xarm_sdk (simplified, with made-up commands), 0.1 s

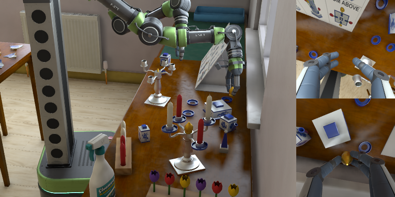R 720 -357 816, 0 0 -100, -6 100 0, 19, tips 0 -17 145, 12 19 146, -12 19 146. L 517 -144 898, 0 0 -100, 0 -100 0, 34, tips 0 26 145, 12 -25 147, -12 -25 147. Base. Camera 291 -1853 1578, 4 88 -47, 100 -5 0
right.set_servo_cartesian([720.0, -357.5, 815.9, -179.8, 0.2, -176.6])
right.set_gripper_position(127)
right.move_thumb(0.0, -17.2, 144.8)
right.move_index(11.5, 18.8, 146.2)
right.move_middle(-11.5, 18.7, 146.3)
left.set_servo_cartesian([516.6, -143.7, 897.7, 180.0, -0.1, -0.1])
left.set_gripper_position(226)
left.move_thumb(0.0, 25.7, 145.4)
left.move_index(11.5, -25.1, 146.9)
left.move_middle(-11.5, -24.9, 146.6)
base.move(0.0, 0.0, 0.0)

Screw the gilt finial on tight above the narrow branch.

right.set_servo_cartesian([686.7, -387.4, 855.7, -180.2, -0.2, -190.6])
right.set_gripper_position(24)
right.move_thumb(0.0, -6.4, 140.9)
right.move_index(11.5, 9.8, 143.2)
right.move_middle(-11.5, 9.8, 143.3)
left.set_servo_cartesian([516.6, -143.9, 897.6, 180.0, -0.1, -0.1])
left.move_thumb(0.0, 25.6, 145.4)
left.move_index(11.5, -25.2, 146.9)
left.move_middle(-11.5, -24.8, 146.6)
base.move(-0.1, -0.2, 0.0)
